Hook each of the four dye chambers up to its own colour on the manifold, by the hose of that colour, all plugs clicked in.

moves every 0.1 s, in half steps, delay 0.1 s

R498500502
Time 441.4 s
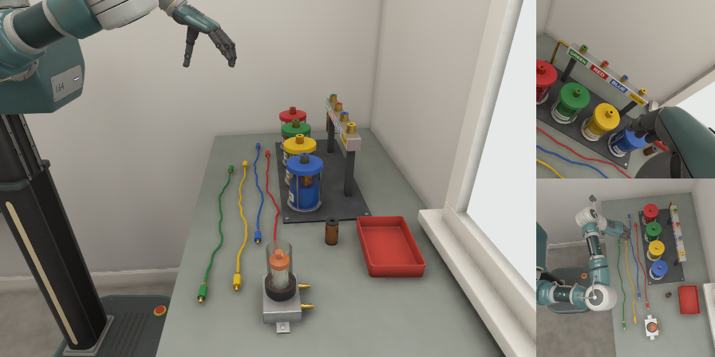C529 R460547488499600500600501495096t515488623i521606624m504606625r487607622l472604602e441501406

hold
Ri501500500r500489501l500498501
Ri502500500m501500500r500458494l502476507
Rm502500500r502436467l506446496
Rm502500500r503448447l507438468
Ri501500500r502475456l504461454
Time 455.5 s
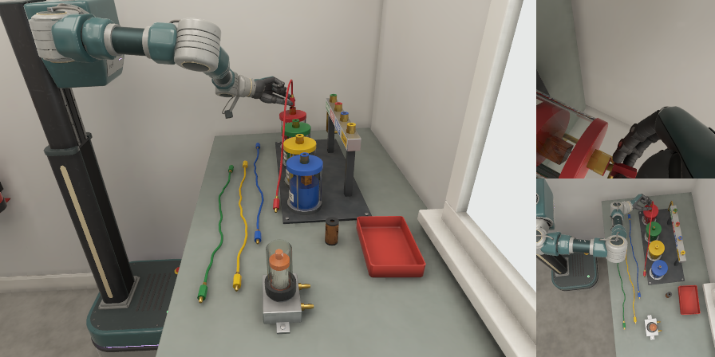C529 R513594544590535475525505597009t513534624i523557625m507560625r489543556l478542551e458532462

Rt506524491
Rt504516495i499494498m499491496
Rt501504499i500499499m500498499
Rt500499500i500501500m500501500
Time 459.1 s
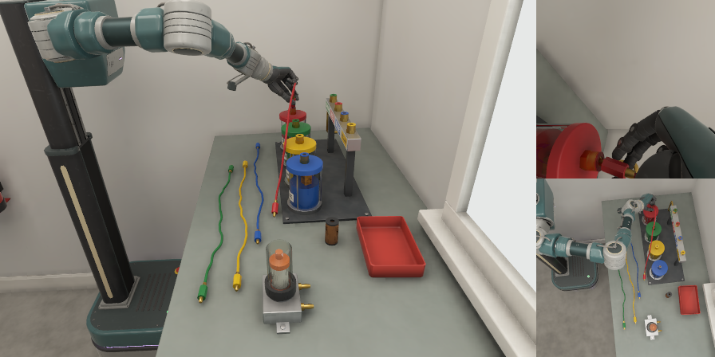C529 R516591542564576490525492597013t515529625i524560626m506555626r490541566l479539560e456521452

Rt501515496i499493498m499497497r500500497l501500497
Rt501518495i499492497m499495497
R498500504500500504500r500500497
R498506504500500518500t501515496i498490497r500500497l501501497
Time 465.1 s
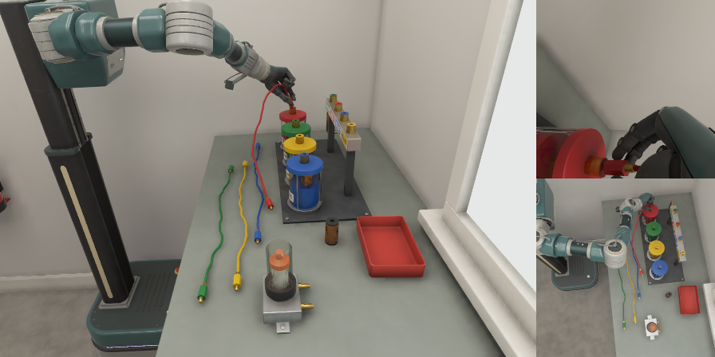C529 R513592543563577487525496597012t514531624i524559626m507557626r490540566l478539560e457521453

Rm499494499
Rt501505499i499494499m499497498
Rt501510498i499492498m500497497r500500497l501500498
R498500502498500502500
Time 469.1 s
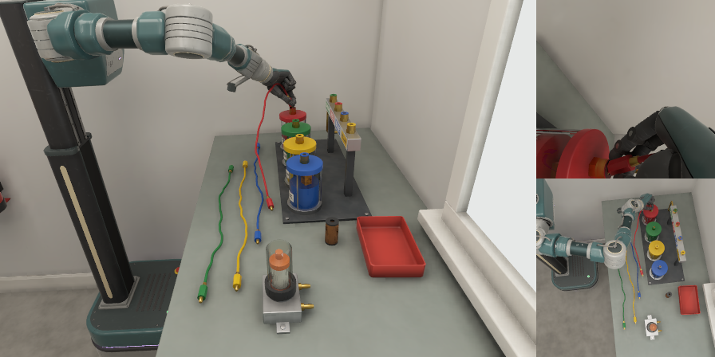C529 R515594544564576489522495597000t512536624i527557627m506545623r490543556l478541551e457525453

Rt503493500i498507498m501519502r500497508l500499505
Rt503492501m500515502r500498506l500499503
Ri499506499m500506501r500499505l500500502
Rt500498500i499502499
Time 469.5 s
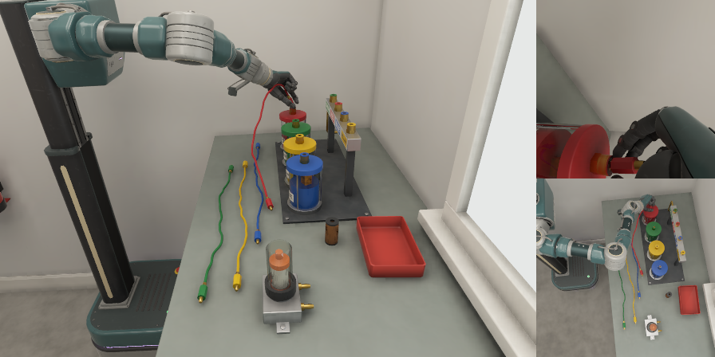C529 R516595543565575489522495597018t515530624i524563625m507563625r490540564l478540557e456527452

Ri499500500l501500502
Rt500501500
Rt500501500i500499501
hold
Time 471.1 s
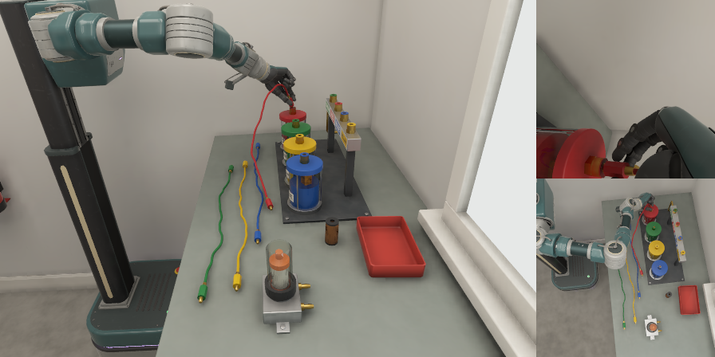C529 R514592543563576487525496597012t515529625i524559626m507554626r490540566l479539559e456523453

Rt500511498i499494499m499497498r500500497l500500499
R496500502500500502500t500511497m499497498l501500497
R500504502502500516500t501511497i499494498m500496498r500500497
R506506501503498530500t501511497r500500497
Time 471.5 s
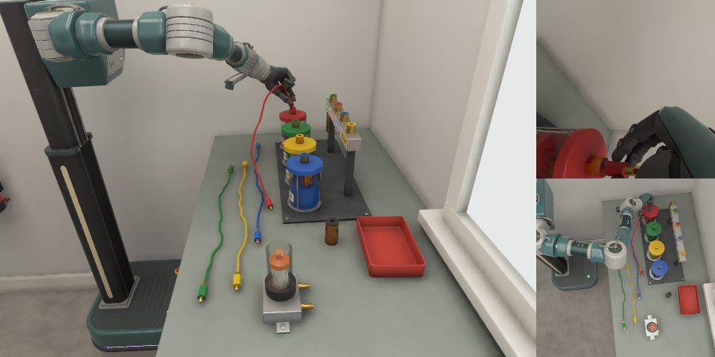C529 R513592543563577487525496597009t515531625i524558626m506553625r490540564l479539558e456523453

R508506501503498534500t502511497i499493498m500496498r500500497l501500498
R508506499505500536500t502513497i498493498m499495498r500500497l500500498
R510504499505500536500t502515496i498492498m499495498r500500497l500500498e502482520
R510504499505500534500t502516495i498492497m500495497r500501497l500500498e503514508
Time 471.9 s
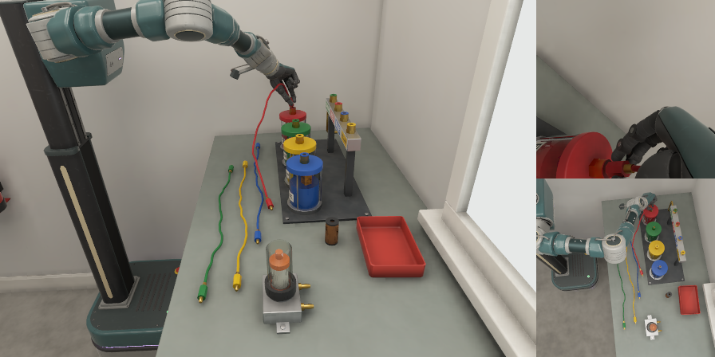C529 R514593543543590490525499597007t514532624i524557626m506551624r490540561l479539555e457513457

R504504502504498522500i498491497m500495498r500501497l500501498e502516504
Rl500501498
hold
Rr500501499l500501499
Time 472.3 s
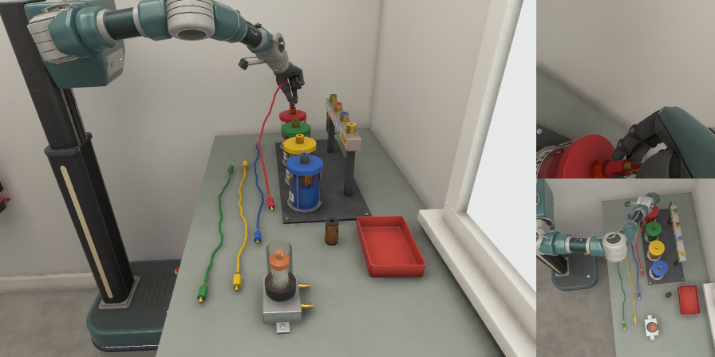C529 R516592543528596493525500597006t514533624i524558626m506550624r490541558l478540552e457514459

hold
hold
Rm500495497r500501499l500501499
hold
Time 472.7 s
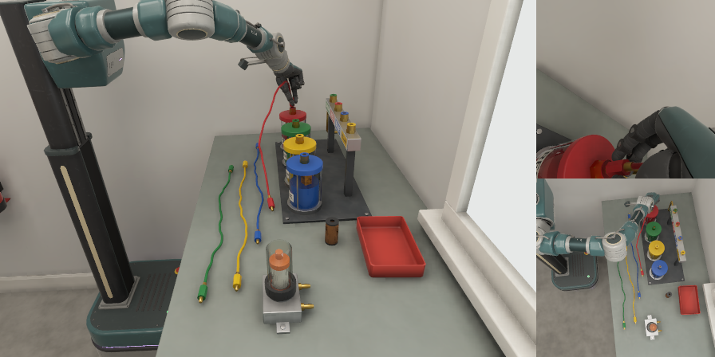C529 R516592543528596493525500597006t514533624i524558626m506550625r490541557l478541552e457514459

R496506502495500490500
R494508503490500475500
R492510505487500467500e499480514
R492512503487500465500
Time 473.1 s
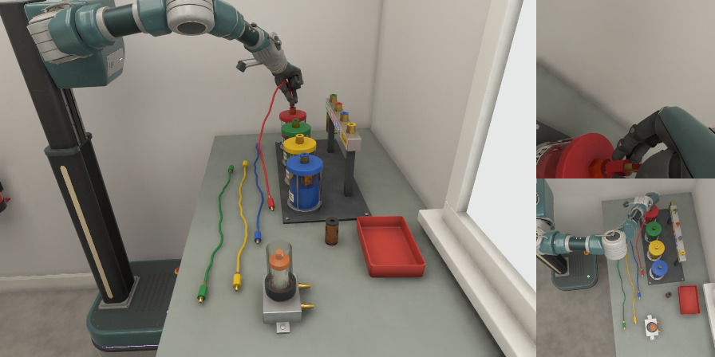C529 R516592543536593490525501597006t514533624i524558626m506550624r490542556l478542551e457510461

R496512500489502465500
R498512500488502463500
R500510500491500469500t501508498i499495498m500497498
Rt500499500i500499500m500499500
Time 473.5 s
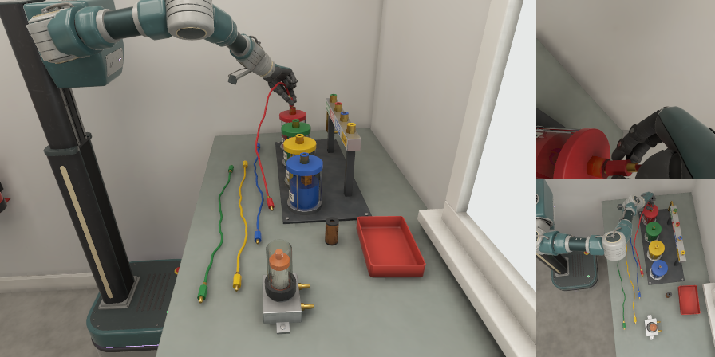C529 R515593544558579482526503597006t514533624i524558626m506550624r490542556l478542551e458515459

Ri500501500m500501500
Rt500498500i500501500m500502500
Rt500498500i500502500m500504500
Rt500497500i500503500m500504500
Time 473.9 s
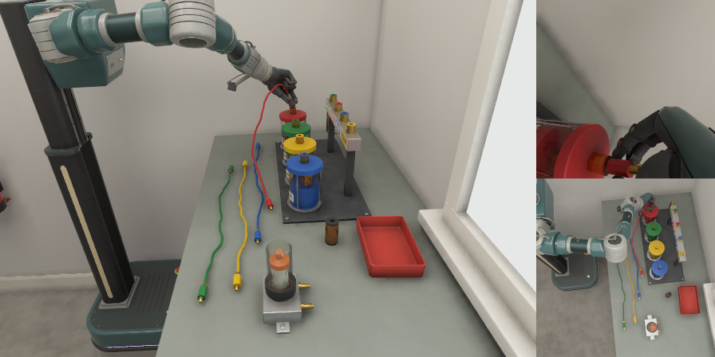C529 R516594543563575481526503597009t514532624i524560626m507551624r490542556l478542551e458518458

Rt501495500i499507499m500511500r500500503l501498503
Rt501497500i499504499m500511501r500499504l500499503
Rt501500500r500497505l501498506
Rr500499506l500499503
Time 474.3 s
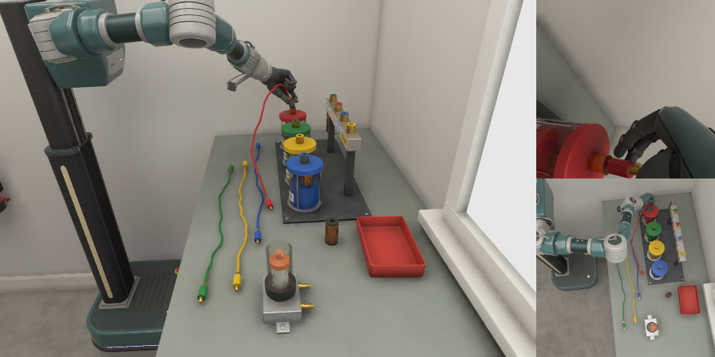C529 R515594543564575481526503597021t514527624i523565625m507561624r490542558l478541553e458518458

hold
Rr500501503l500500502
Rr500500502
hold
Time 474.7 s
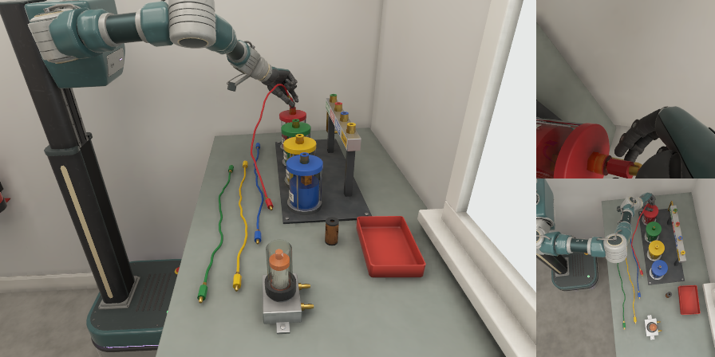C529 R515594543564575481526503597021t515529624i523565625m507564625r490541564l478540556e458518458

Rr500500501l500500502
hold
R492494501508500499500
R482486498518498500500m500499500l501499501
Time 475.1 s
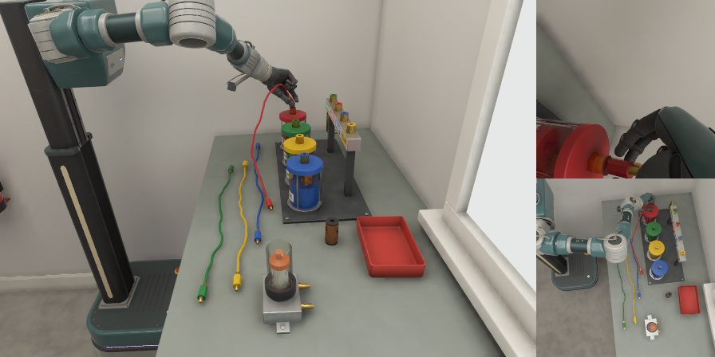C529 R515594543564575481526503597021t515529624i523565625m507564625r490540566l478540559e458518458

R481486494518498500500t500504500i500495500m500495500
hold
Rm500495500
Rt500503500i500495500m500495500
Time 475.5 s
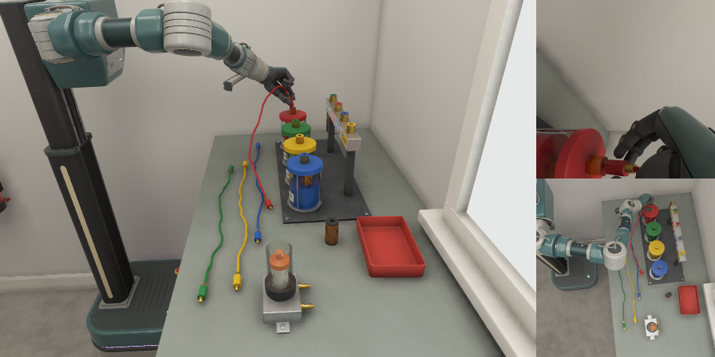C529 R513592542564576489525493597015t515531624i523562625m507561625r490541566l479539560e456522451

Rt500499500i500495500m500495500
Ri500495500m500495500
Rt501506499i500497499m499497499l500500499
Rt502513497i499495498m499495497r500500498l500500498
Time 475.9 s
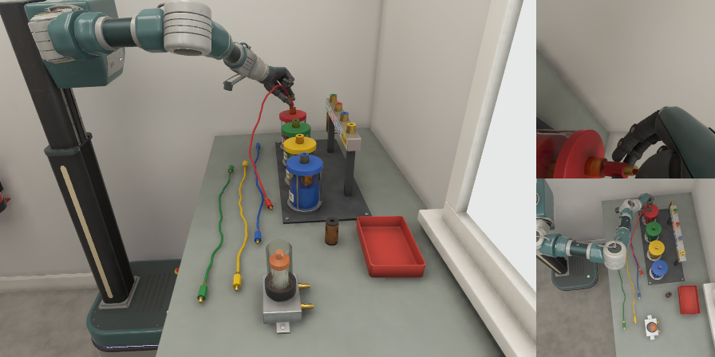C529 R513592543564576489525493597013t514530624i524558626m507556626r490541566l479539560e456521452

Rt502518495i499494497m499494496r500500497l501500497
Ri499493497
R500504502501500512500r500500497l501501497
R504508504501498526500r500500497
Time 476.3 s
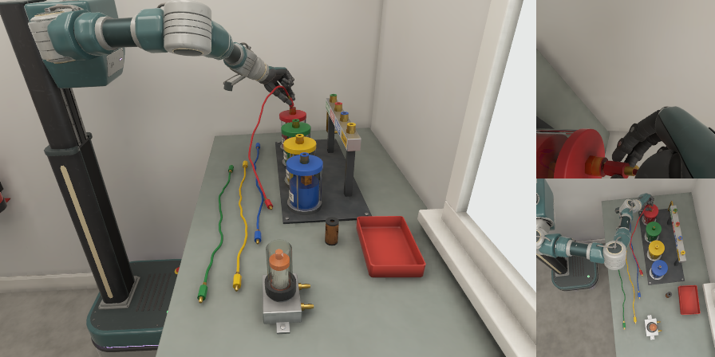C529 R513592543564576489525493597010t515532624i524558625m506556625r490541563l479539557e456522452

R506508503501498532500l500500498e504434540
R506508503501498534500r499500497l500500498e503432548
R508508501499500532500e500448544
R508506501501500528500m500494498r500501497l500501498e501472534
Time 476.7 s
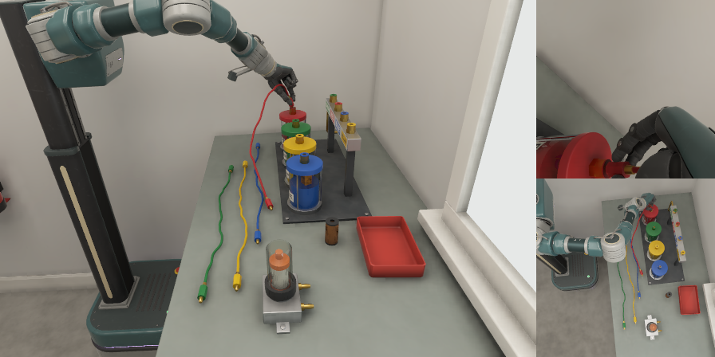C529 R513592543546588491525497597009t514533624i524557625m506555624r490540560l479539555e456509458

R508506503502500524500e503504514
R504506504502498522500e506528499
Rr499501498l500501498
hold
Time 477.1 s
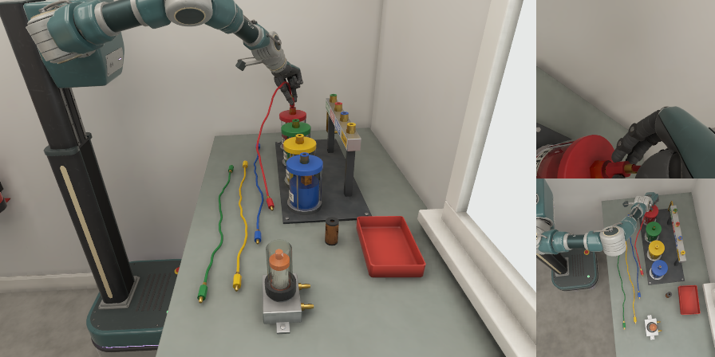C529 R515592543530595491525501597008t513533624i524557625m506555624r491541558l479540553e457507462

hold
hold
R496510504496500502500t504523492i498490497m500491496r500501500
R496512504492500503500t505530488i497487495m499487494
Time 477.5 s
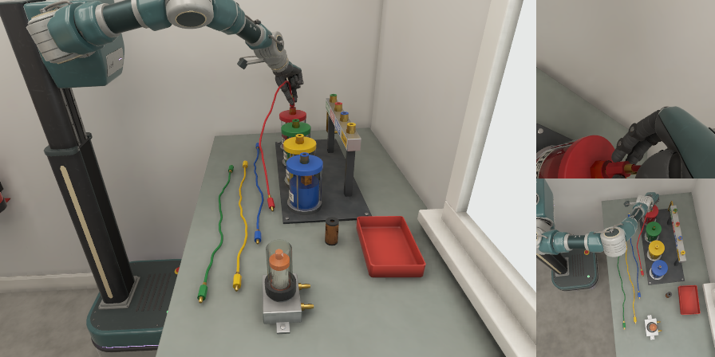C529 R515592543529595492525501597008t513533624i524557625m506555624r490542556l478541551e457508462

R496514504t505531487i497486494m499487493
R496520500
R496524498l500501500
R494528499
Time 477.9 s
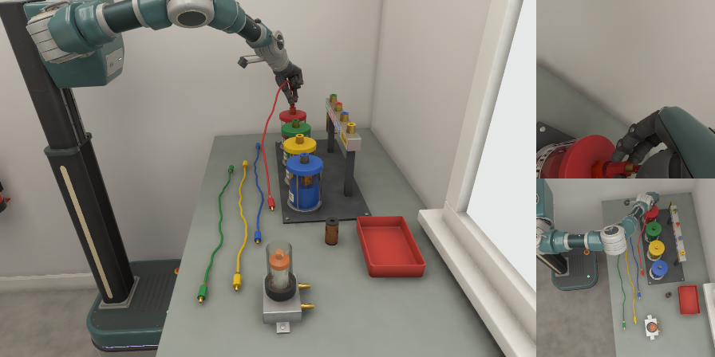C529 R515592543528595489525504597006t512534624i524555625m504554624r490543556l478541551e457508464

R494534499
R494536497e503528494
R496536496e504526496
Re504520500
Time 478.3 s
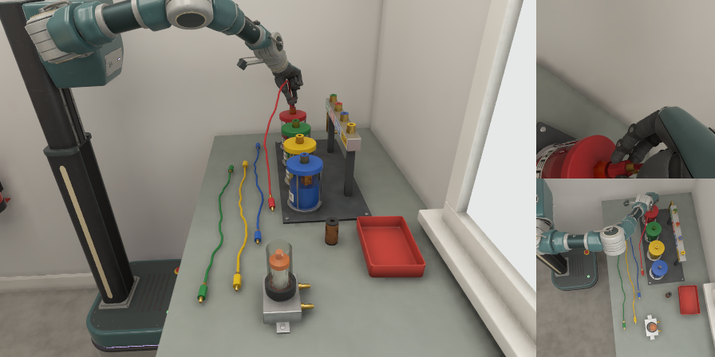C529 R515593543529595489525503597005t510535623i525555624m504554624r490543556l478542551e457509463

hold
hold
hold
R494524499
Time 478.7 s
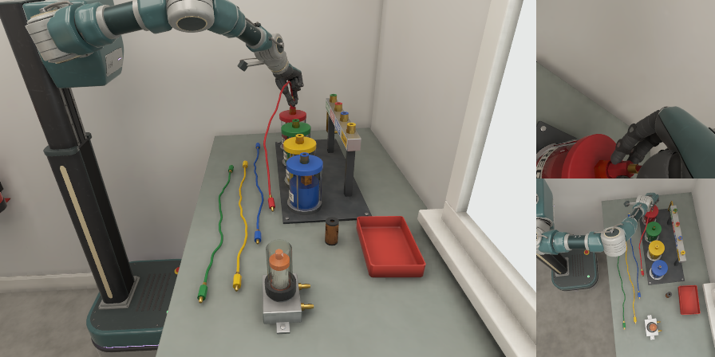C529 R515594543529595490525503597005t509534623i525554624m504555624r490543556l478542551e458510463

R496510500
R496498502
R498494502
hold
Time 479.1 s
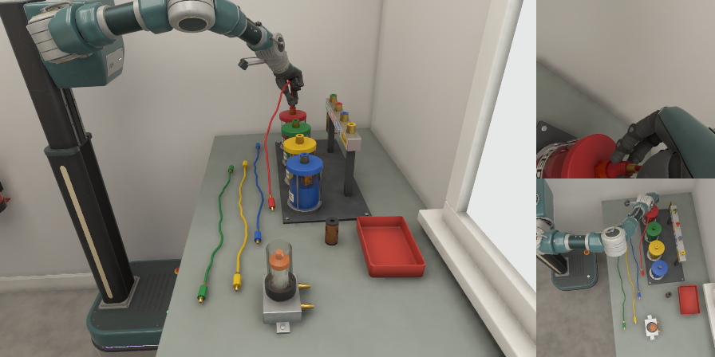C529 R515594543527595489525504597005t510534623i525555624m504555624r490543556l478542551e457510463

R496498502
R496502502i496488495m501486493
Rt507522492i497493497m501491495r500500502l500499501
R496504502t505506498i499502500m501502499r500497504l501498505
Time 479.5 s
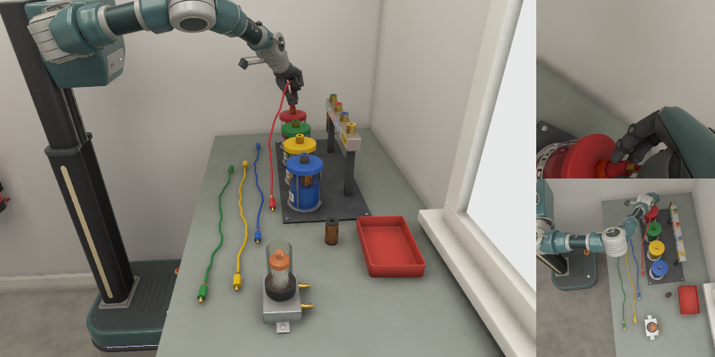C529 R515593543527595489525504597006t510535623i525555624m506555625r490543556l478542551e457510462

R494504503t504495500i500508500m499509500r500498508
Rt504493501i500510501m500510501
Rt505493501i500509501m500509501r500500505
Rt502496501i499504501m500504501r500500503l500500502
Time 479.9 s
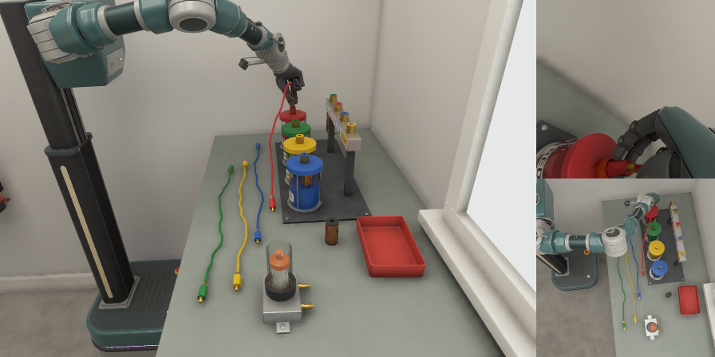C529 R515594543527596489525504597017t514531624i525562625m507563625r490540563l479540556e457510463

Rt500499500m500501500
R496492500t499498500i499501500m500501500
R484456500t499498500i500502500m500502500l500500502
R467424491500502500500e482442476
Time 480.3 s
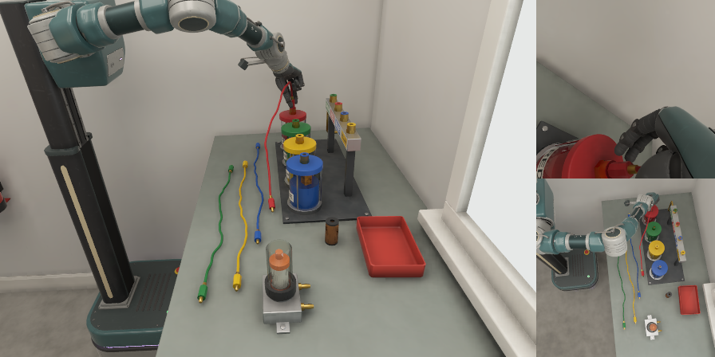C529 R515593543527595489525505597025t515527624i524567626m507567626r490540566l478540558e457510463

R448438461504514498500e469432451
R433474430510526497500l501499501e463466413
R429500414514532497500e463514387
R435512410514534497500
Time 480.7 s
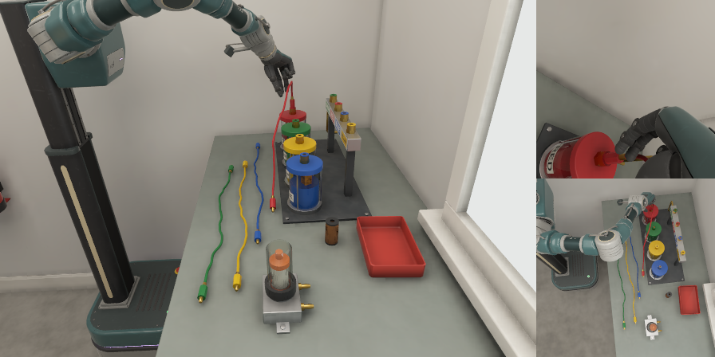C529 R505582535528595489534501594029t515525625i524569626m507569626r490540566l478540559e451498451

R439520411514534497500
R443522413514534497500
R455524406514534497500
R468528401512534497500
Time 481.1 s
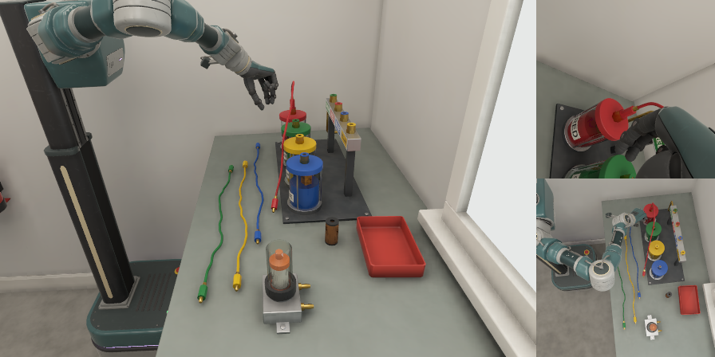C529 R492585515528596493557490582029t515525625i524569626m507569626r490540566l479539560e441509425

R486534397512534497500e427552427
R498536398512534495500e426546437
R506540399512534495500e429540447
R512542400514534497500
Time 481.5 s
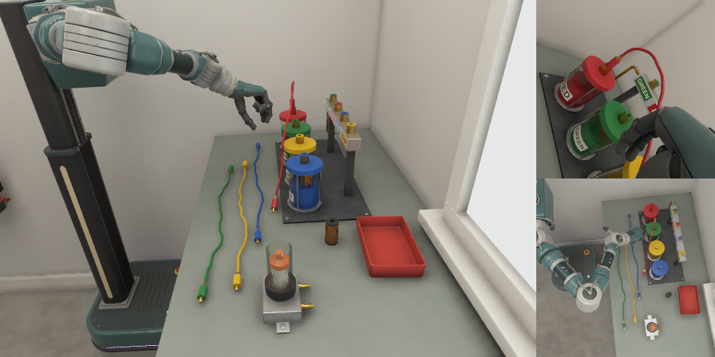C529 R488592492529596495575480563029t515525625i524569626m507569626r490540566l479539560e425521408

R513548404514532497500
R511558408512532495500
R510570417512534495500
R511580427514534495500
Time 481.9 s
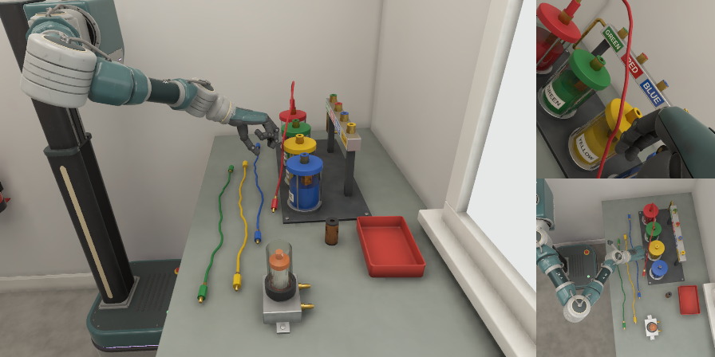C529 R491603471531595497587473540029t515525625i524569626m507569626r490540566l479539560e411530400

R510588437514534495500e494542503
R505586449512532497500
R501552472506520497500
R499516492502506498500
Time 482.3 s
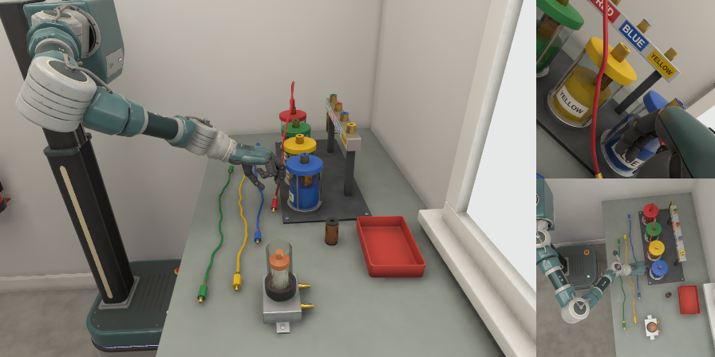C529 R493622456533595499594468514029t515525625i524569626m507569626r490540566l479539560e409539400

hold
R498498502
hold
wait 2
R500496502
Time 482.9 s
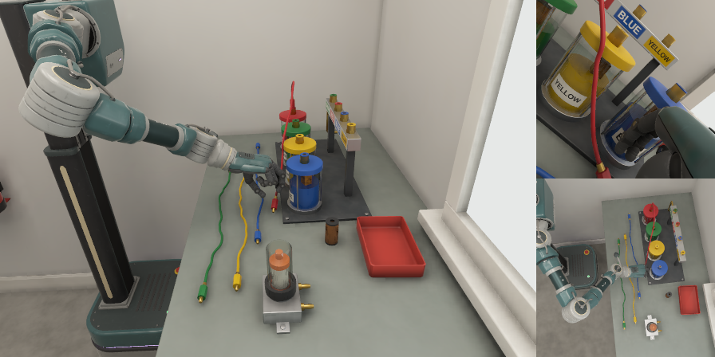C529 R494624455533594498594467511029t515525625i524569626m507569626r490540566l479539560e409540400

hold
hold
hold
R500502502500518500500
R502504502502536500500
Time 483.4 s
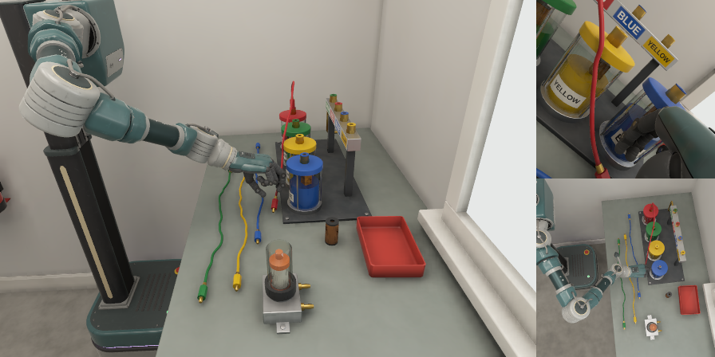C529 R494624455533594498594467511029t515525625i524569626m507569626r490540566l479539560e409540400

R502504504502542500500
R502506502500540502500
R502520502500524500500e528516519
R500534502500508500500
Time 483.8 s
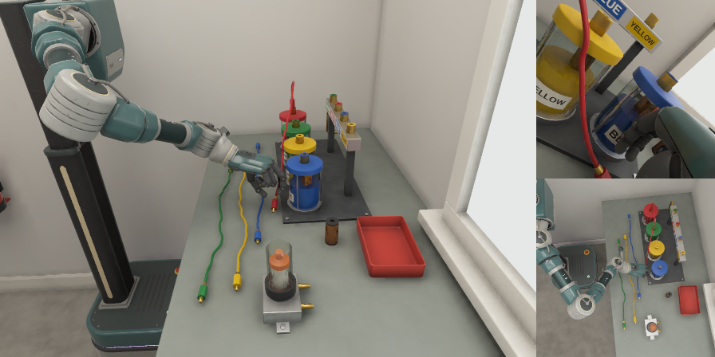C529 R495625455531595490593468484029t515525625i524569626m507569626r490540566l479539560e415545404

R498536500
R498530500t500503500i500496500m500496500
R498516502t500506500i500494500m500494500
Ri500494500m500494500
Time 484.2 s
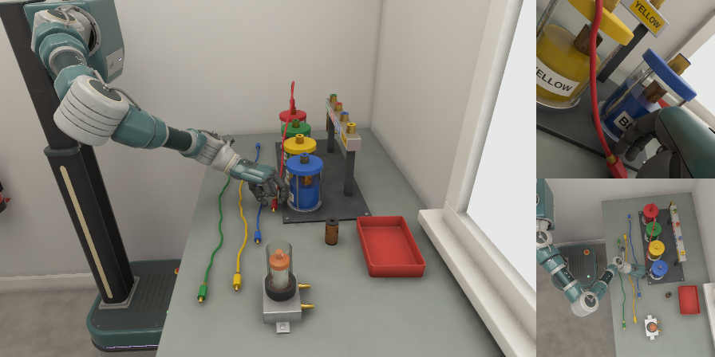C529 R495632454531595489593468481028t515525625i524568626m507568626r490540566l479539560e418548407

Rt500505500i500493500m500494500
Rt500504500i500493500m500494500
Rt500505500i500493500m500494500
Rt500500499i500499499m500494499
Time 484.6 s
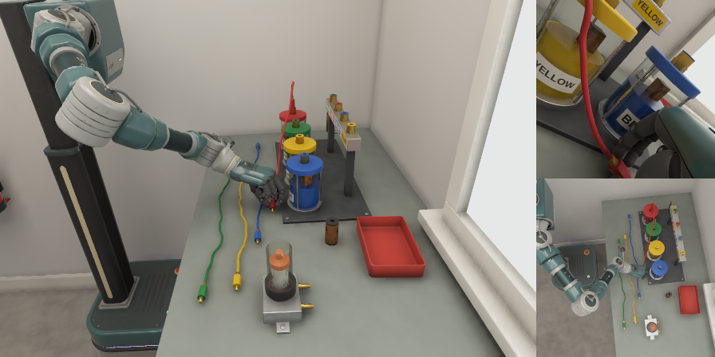C529 R495633455531595489593468481015t515531625i524561626m507561626r490540566l479539560e418549407

Rt501507498i499495498m499497498
Rt502518494i498491496m499493496r500500497l500500498
Rt503527490i497487495m499490494
Rt503528489i497487495r500500497l501500497
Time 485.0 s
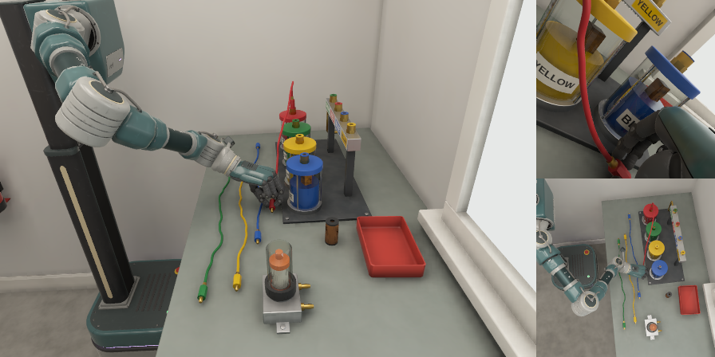C529 R495633455531595489593468481012t515531624i524558625m506558625r490540566l479539559e418549407

Rt503526490m499489495r500500497l501501497
Rr500500497
Ri498486495r500500497l500500498
Rr500500497l500500498
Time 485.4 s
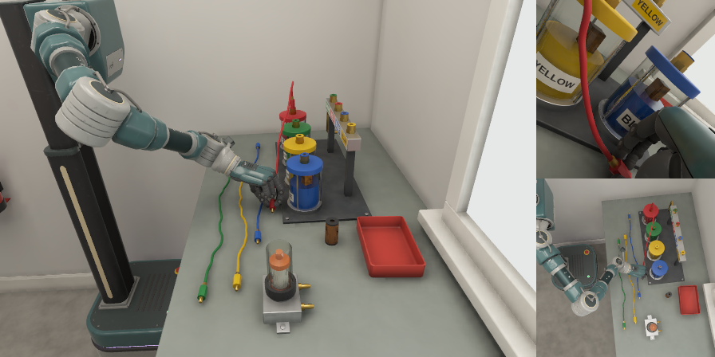C529 R495633455531595489593468481010t514533624i524558625m506558625r490540562l479540556e418549407

R496492502
R492452505508504495500r500501497l500501498
R487410507517510492500
R477394514521512490500e463456467
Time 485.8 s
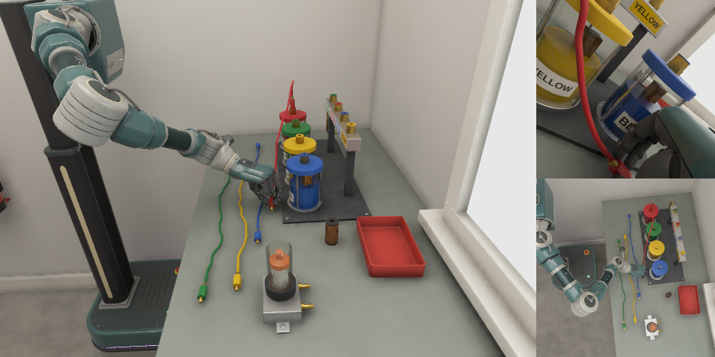C529 R495629455532594491592467479010t514533624i525558626m506558625r490540559l479540553e416547406

R470396525523510490500r500501499l500501498
R469400535521510492500
R472404541521510492500
R474404547521510490500r499501499
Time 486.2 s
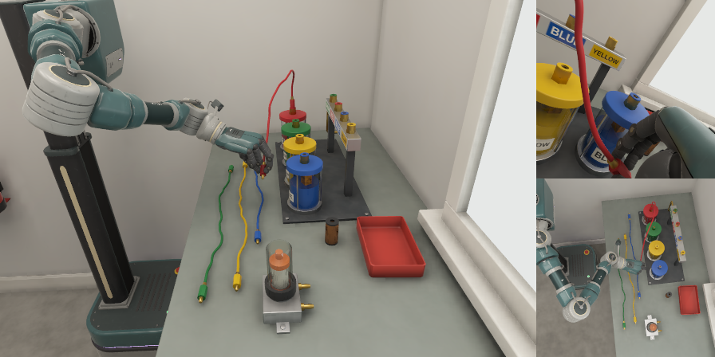C529 R489606460538592504587465466010t514533624i525558626m506558625r490541557l478541551e409540400

R477406548521510490500e504480500
R487408552521510492500
R499408554521510492500
R514408557521510490500
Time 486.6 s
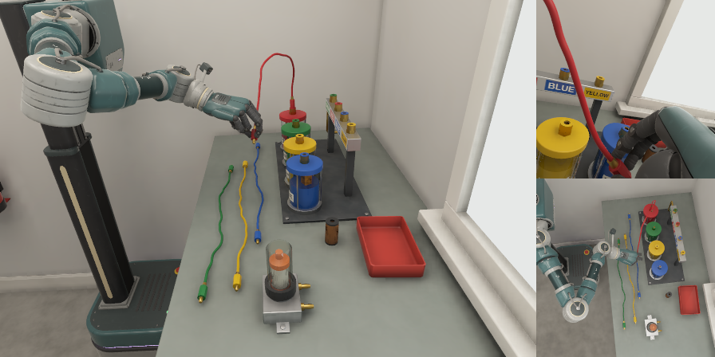C529 R485586470545588515582466453010t514533624i525558626m506558625r490542556l478542551e410536400

R522408558521510490500
R520412560523510492500e555482531
R514416561523512492500e560480538
R517436549521512490500e547490532
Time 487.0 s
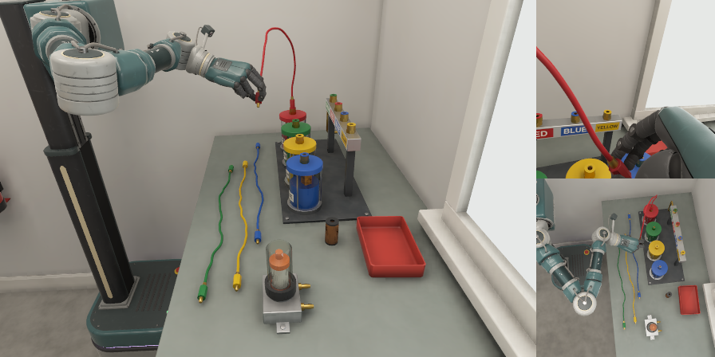C529 R490566483552581526576470442010t514533624i525558626m506558625r490542556l478542551e422533406

R529462533521510490500e530498523
R558482522521510490500
R588494520521510490500
R602500520521510490500
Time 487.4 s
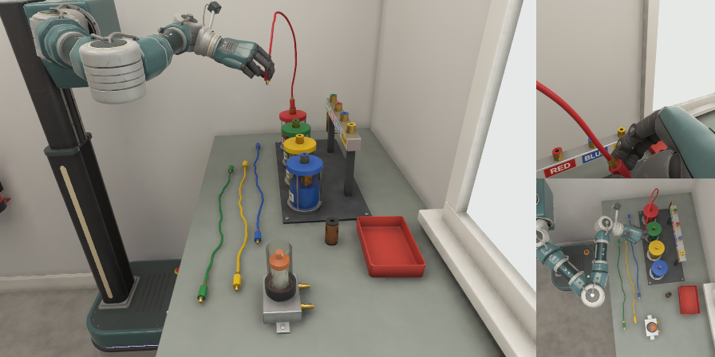C529 R498556491560572533568475431010t514533624i525558626m506558625r490542556l478542551e431533413

R604502520521510490500e534518537
R604506520523510490500e534514539
R602514518523512490500
R596530515521512490500
